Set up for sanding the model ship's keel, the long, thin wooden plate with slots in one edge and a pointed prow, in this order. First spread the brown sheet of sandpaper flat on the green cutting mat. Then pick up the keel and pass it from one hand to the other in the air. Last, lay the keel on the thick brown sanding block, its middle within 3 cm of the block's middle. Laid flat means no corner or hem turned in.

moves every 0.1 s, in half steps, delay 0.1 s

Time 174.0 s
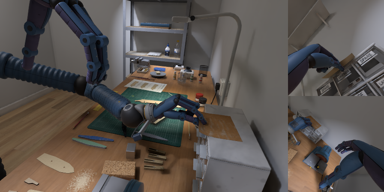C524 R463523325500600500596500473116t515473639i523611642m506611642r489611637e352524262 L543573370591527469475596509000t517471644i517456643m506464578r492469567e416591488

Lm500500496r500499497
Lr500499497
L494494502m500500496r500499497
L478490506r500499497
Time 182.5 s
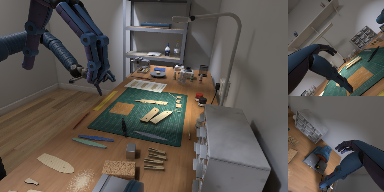C524 R463523325500600500596500473116t515473639i523611642m506611642r489611637e353525262 L446596495570564468442577527116t515526639i524389642m506390642r492469571e310538596

L514494501496486506500t500495502i500506500m500506500
L524496504493480512500t500501500i500499500m500499500
L530496506493474514500t500501500i500500501m500500501
L536496508493470516500t500501500i500499500m500499500
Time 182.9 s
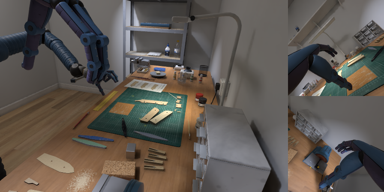C524 R463523325500600500596500473116t515473639i523611642m506611642r489611637e353525262 L451596497569567474435574516112t515522641i524395642m506395642r492469571e314539596

L538496509493470516500t500497501i500502500m500502500
L540496509491468515500i500501500m500501500
L540496509491468517500t500489503i500506501m500506500r500499497
L540496509493468518500t500498500i500503500m500502500r499500500
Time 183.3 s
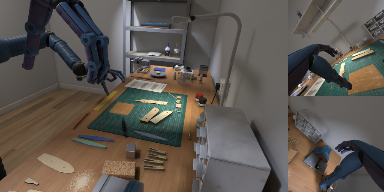C524 R463523325500600500596500473116t515473639i523611642m506611642r489611637e353525262 L459597499565574484425566495109t515520641i524396642m506396642r492469571e323544594

L540496509493468516500t500498501i500501500m500501500
L540496509493468516500t500489502i499506500m500507500r500500499
L541494509491468515500t500500499i500502500m500503500r501500500
L541496509491468515500t500502498i500503500m500504500
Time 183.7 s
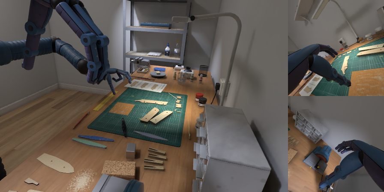C524 R463523325500600500596500473116t515473639i523611642m506611642r489611637e352525262 L468598502558581494420554473092t515510644i523402643m506402642r491468569e334553591

L541496509493468518500t500503498i500503500m500502500
L541494509493468518500m500504500
L541494509493468516500t500498502i500504500m500504500
L541496511493468516500t500498501i500504500m500504500
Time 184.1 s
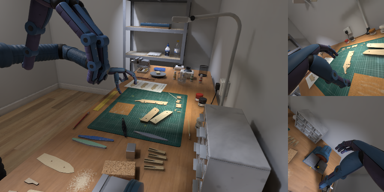C524 R463523325500600500596500473116t515473639i523611642m506611642r489611637e352524262 L477598505547588500423541451092t515513642i523406643m506406642r492469570e347563586

L541496511493468516500t500497499m500504500
L541494511493468516500t500494499i500504500m500504500
L543494511491468515500t500496499i500504500m500504500e569530451
L543496511491468517500i500504500m500503500
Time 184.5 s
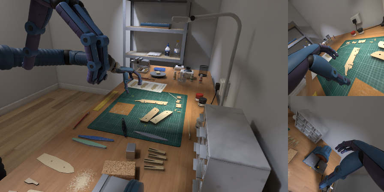C524 R463523325500600500596500473116t515473639i523611642m506611642r489611637e352524262 L486598508535594504433528431085t515511644i523410643m506411642r492469570e361572577

L541496511493468518500t500496499i500504500m500504500
L539496511493468516500t500497500i500504500
L537496511493468516500t500496501i500504500m500504500
L534498508493468516500t500498500i500504500m500504500
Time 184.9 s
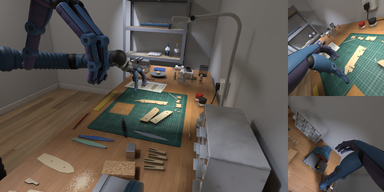C524 R463523325500600500596500473116t515473639i523611642m506611642r489611637e352524262 L494599510521598504448514416075t515505642i523416643m506415642r492469570e375577566

L528500508493468516500t500496501i500504500m500504500
L524500508493468516500i500504499m500504499
L522502507493470516500t499496501i500504500m500504500e550502447
L524504506493472516500t499497500i500503500m500503500e545492451
